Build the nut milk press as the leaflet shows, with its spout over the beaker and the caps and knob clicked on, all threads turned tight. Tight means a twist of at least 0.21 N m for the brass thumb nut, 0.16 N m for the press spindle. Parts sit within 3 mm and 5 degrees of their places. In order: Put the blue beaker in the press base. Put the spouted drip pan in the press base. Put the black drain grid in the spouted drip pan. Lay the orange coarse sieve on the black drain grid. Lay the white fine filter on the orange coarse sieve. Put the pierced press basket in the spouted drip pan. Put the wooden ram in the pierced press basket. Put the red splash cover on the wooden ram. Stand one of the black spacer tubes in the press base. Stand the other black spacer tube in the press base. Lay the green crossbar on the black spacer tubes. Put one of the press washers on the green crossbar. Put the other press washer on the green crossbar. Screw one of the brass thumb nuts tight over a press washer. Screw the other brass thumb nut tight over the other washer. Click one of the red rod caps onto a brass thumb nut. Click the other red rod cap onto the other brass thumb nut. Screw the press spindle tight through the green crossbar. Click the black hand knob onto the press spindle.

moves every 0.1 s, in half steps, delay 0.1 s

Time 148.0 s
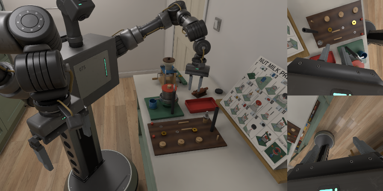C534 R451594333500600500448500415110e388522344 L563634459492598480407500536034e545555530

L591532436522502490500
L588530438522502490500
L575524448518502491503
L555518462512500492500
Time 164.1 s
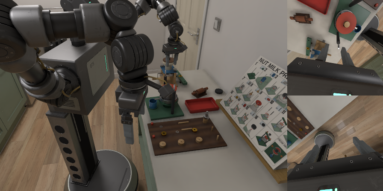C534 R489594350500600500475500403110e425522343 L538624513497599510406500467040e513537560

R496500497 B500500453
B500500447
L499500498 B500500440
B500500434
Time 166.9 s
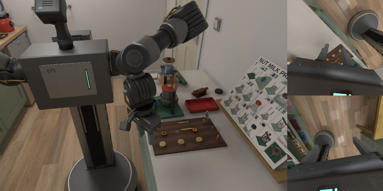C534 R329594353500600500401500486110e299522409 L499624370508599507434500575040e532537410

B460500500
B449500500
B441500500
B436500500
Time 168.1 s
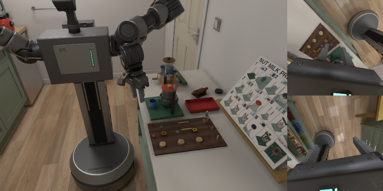C534 R321593412500600500401500486110e291522466 L491623429508599506434500575040e525537468

B501500509
B501500518
B500500527
R504496505 B499500534
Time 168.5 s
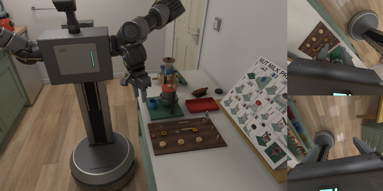C534 R325594408500600500401500483110e292522464 L494624430508599507431500573040e526537471

L504500503 B500500540
R504500498 B500500547
L502502499 B500500554
B500500561
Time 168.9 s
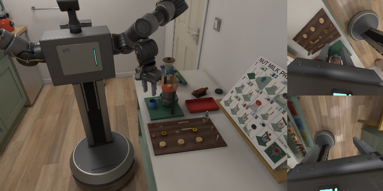C534 R341594400500600500404500471110e300522452 L505624442507599508423500564040e532537485

B500500566
B500500571
B500500575
R502500499 L501500502 B500500580
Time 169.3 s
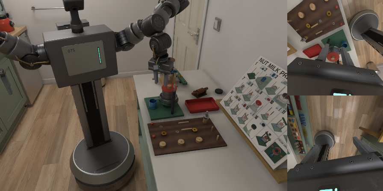C534 R367594390500600500412500453110e316522435 L520624464505599509412500548040e537537510

R502500499 B500500582
B500500585
B500500587
B500500588
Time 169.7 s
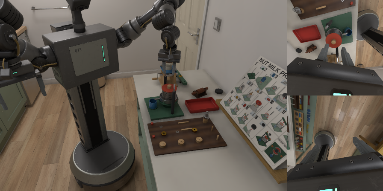C534 R401594385500600500425500434110e341522417 L532624494503599510403500525040e538537542

B500500589
B500500588
B500500588
B500500587
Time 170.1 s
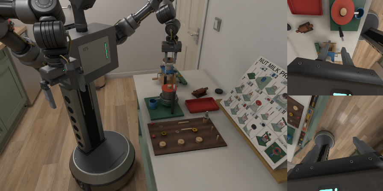C534 R441594391500600500447500415110e379522403 L537624532500599510400500497040e527537584

B500500583
B500500581
B500500575
B500500573
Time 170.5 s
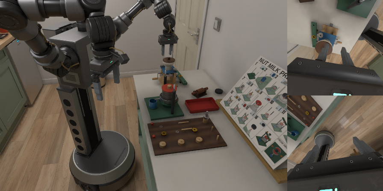C534 R469594402500600500465500406110e401522401 L533624559497599510403500477040e516537605

B500500567
B500500562
B500500555
R497500499 L501498497 B500500549
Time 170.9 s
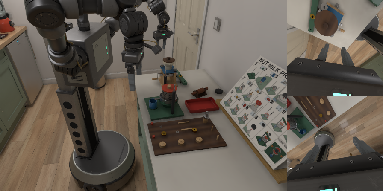C534 R494594418500600500486500401110e432522404 L524624586495599509410500457040e495537629

B500500541
B500500535
R498500496 L499500498 B500500528
B500500520
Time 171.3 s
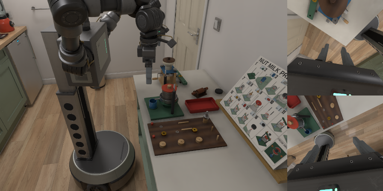C534 R505594428500600500496500400110e444522408 L518624598495599509415500448040e484537638

B500500512
L501500497
hold
R499500498
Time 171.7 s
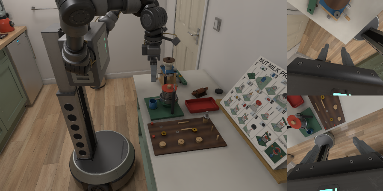C534 R507594430500600500498500400110e447522409 L516624600494599509416500446040e481537640

hold
hold
hold
R500506500e500506500 L500506500e500506500
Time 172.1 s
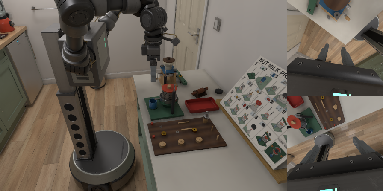C534 R506594430500600500498500400110e446522409 L516624600494599509416500446040e482537640

R500522500e500522500 L500522500e500522500
R500540500e500540500 L500540500e500540500
R500552500e501550497 L500552500e501552502
R500554500e501550497 L500554500e503552501
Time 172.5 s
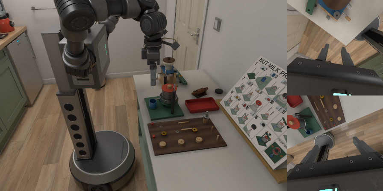C534 R506599430500600500498500400110e447526408 L516629600494599509416500446040e482541640

R500548500e500546500 L500548500e500546500
R500534500e500538504 L500534500e497536499
hold
hold
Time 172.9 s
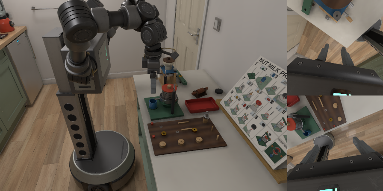C534 R507607430500600500498500400110e447535408 L517638600494599509416500446040e482550640

hold
hold
hold
L513508500493494495500
L527518500486482489500
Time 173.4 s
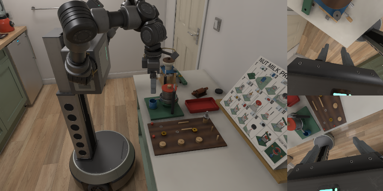C534 R507607430500600500498500400110e446536409 L517638600494599509416500446040e482551640

L542528504486454489500
L553534508490426494500
L560538509496406497500
L562538508499400498500
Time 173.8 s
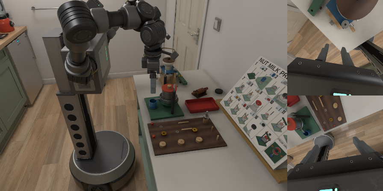C534 R506607430500600500498500400110e446536409 L525643601499600500440499420040e485559644

L562538510501398497500e534532483
L559538511502400499500e533532482
L557538512500400500500e534534479
L558536510500398500500
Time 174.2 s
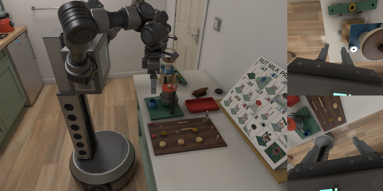C534 R507607430500600500498500400110e446536409 L536650603500600500495500400040e490564642

L557534508499398498500
L553532508502398499500
L548530508500400500500
L543526506496404502500
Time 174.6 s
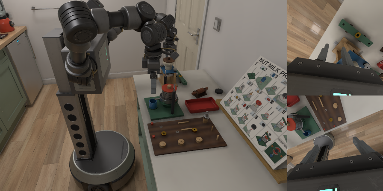C534 R507607430500600500498500400110e446536409 L546657605500600500559500419040e497572638

L536520500487414506500
L535518499478420510500
L552522497471428509500
L571528495468428507500
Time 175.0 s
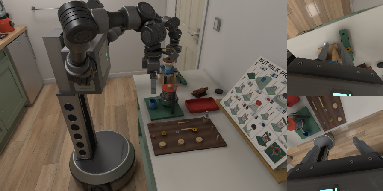C534 R507607430500600500498500400110e446536409 L554661605497600492594500467040e501580637

L565524484468432502500e509548509
L550518474466438499500
L528514462462458496500
L513518454458482491500
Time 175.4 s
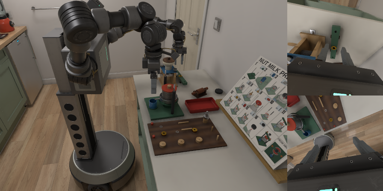C534 R507607430500600500498500400110e446536409 L566666603503595470599501513040e503589638

L503526441455498491500
L499530434455502491500
L496528437461502492500
L494520452470500492500
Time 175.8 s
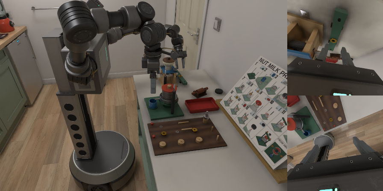C534 R506607430500600500498500400110e446536409 L568670593511583445598501521040e500602647

L493510472
L497504488
hold
hold
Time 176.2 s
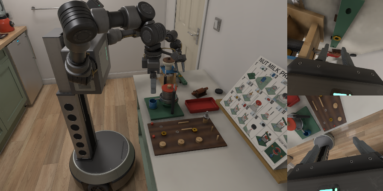C534 R506607430500600500498500400110e446536409 L568673586514575435598500521040e498609650

hold
L499516498497502499500
L499534498
L499546498
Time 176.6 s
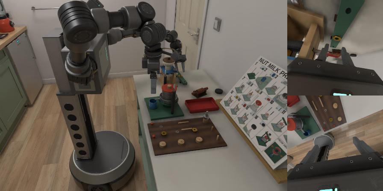C534 R506607430500600500498500400110e446536409 L568674586514574435598500521040e498610650

L502542499500502500500
L502536499
L499532498
L499520498
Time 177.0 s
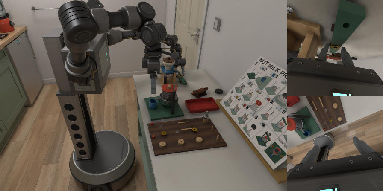C534 R507607430500600500498500400110e446536409 L568682586513574434598501520040e499614649

hold
hold
L498500501500500500460
hold
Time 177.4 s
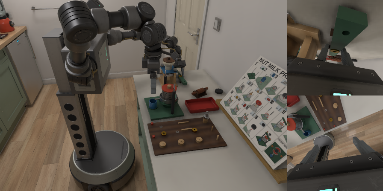C534 R507607430500600500498500400110e446536409 L568685586513574434598500520040e499616648

hold
hold
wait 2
L500472500
L500442500
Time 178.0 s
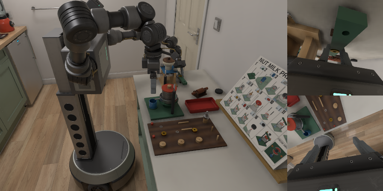C534 R507607430500600500498500400110e446536409 L568685586513574434598500520031e499616648

L500404496
L495386489e496436511
L492376479499500498500e493432508
L488382470e494436505
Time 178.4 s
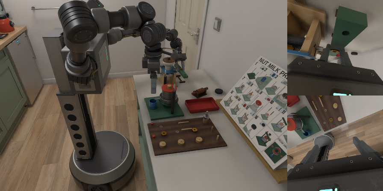C534 R507607430500600500498500400110e447535409 L567664584513574434598500520031e497604651

L482390458
L478392446
L470406430
L465418419
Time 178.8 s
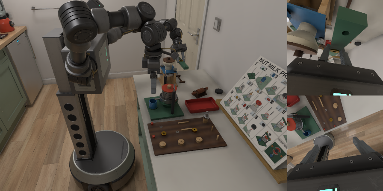C534 R507607430500600500498500400110e446536409 L564646576514574434598500520031e497597650

L462432407
L459444402500502500500
L457458397e520478459
L455468393e522478454
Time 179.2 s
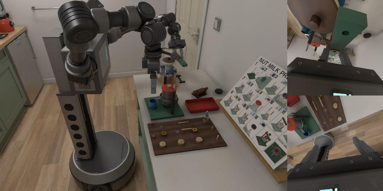C534 R507607430500600500498500400110e446536409 L556633555513574434598500519031e501590643

L455478389498502501500
L455484389
L454488391
L454488391499502498500
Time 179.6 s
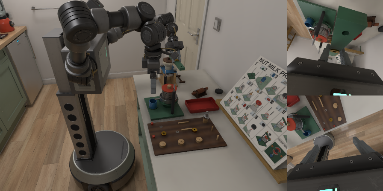C534 R507607430500600500498500400110e446536409 L548630534513574434598500519031e506588632

L453490389
L452490388e523482414
L453492389
L455490393500502500500
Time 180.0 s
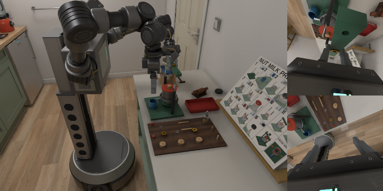C534 R507607430500600500498500400110e446536409 L540629514512574434598500518031e510586620

L464492413
L472492433
L485494465
hold
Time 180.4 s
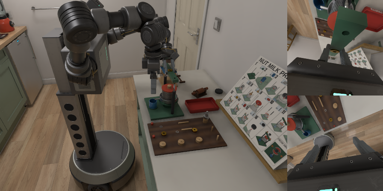C534 R507607430500600500498500400110e446536409 L534627497512574434599499517031e513584603

L499498503498500501500
hold
L498498501
L500498500
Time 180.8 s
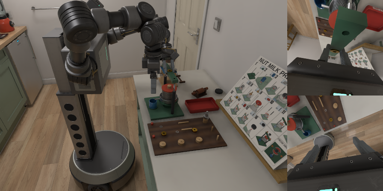C534 R507607430500600500498500400110e446536409 L534628497512574434599500517031e513584603

L500504500
L503510501
L503512501
L503510501
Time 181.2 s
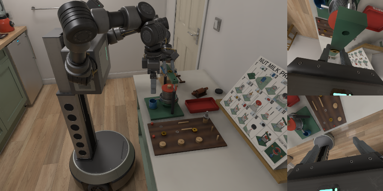C534 R507607430500600500498500400110e446536409 L534629497512574434599500517031e513585603

L500510500
L500510500
L500510500
L498510501
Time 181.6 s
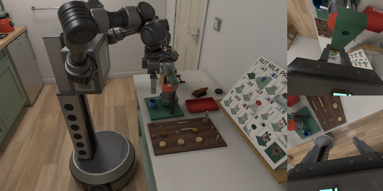C534 R507607430500600500498500400110e446536409 L534632497512574434599500517031e513587603

L498512501
L498512501
L500510500
L500510500
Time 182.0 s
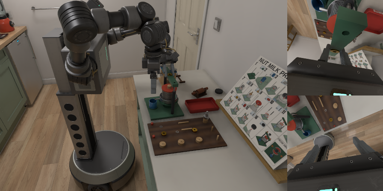C534 R507607430500600500498500400110e446536409 L534634497512574434599500517031e514588603

L500510500
L498510501
L498510501e500500500
L499510503
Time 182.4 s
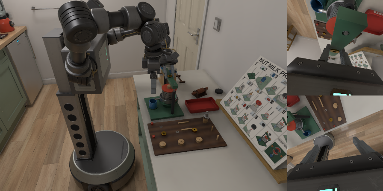C534 R507607430500600500498500400110e446536409 L534636497511574434599500517031e514590603

L499510503
L499510503
L500508500
L500506500
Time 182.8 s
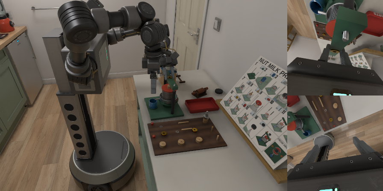C534 R507607430500600500498500400110e446536409 L534639497512574434599500517031e514591604

L500504500
L498504501
L498508501
L498510501
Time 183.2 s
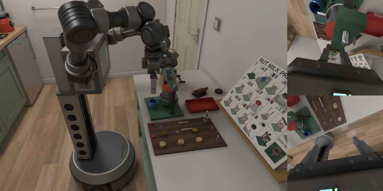C534 R507607430500600500498500400110e447536409 L534640497512574434599500517031e514592604

L500512500
L500510500
L498510501
L498506501
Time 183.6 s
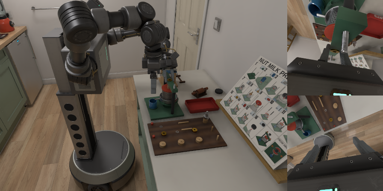C534 R507607430500600500498500400110e446536409 L534643497512574434599500517031e515594604

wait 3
L500498500
hold
hold
L498500501500500500513
hold
hold
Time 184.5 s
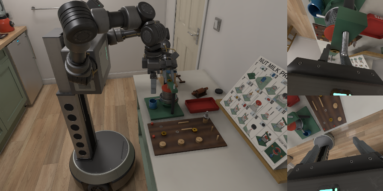C534 R507607430500600500498500400110e446536409 L534643497512574434599500517031e515594604

hold
hold
hold
L501478502
L500456504503498501500
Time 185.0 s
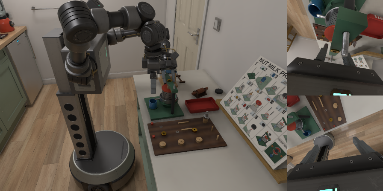C534 R507607430500600500498500400110e446536409 L534643497511574434599500517044e515594604

L494438516507498501500
L487436528514498502486
L483442539519498502500
L483456539520498504500
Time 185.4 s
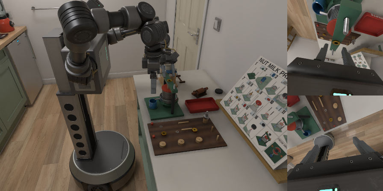C534 R507607430500600500498500400110e447536409 L533634500512577437598500518044e513586604

L489476528
L497492512507500501500
hold
hold
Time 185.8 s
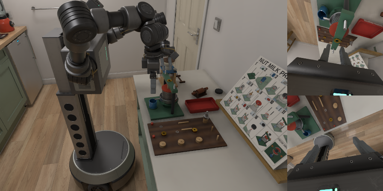C534 R506607430500600500498500400110e447536409 L531628505511582444598500519030e511578604

L500500500
hold
hold
B500500498
B500500493
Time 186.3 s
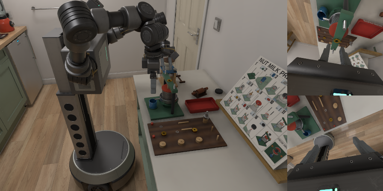C534 R506607430500600500498500400110e446536409 L531628505511583445598500519030e511578603

B500500486
B500500477
R496500497 B500500470
L498500496 B500500462
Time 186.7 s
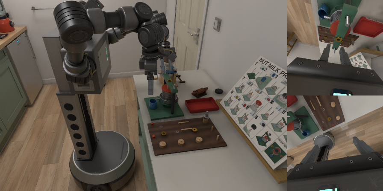C534 R503607427500600500495500400110e442536407 L530628501509583444599500516030e513578600

B500500456
B500500448
B500500442
B500500436
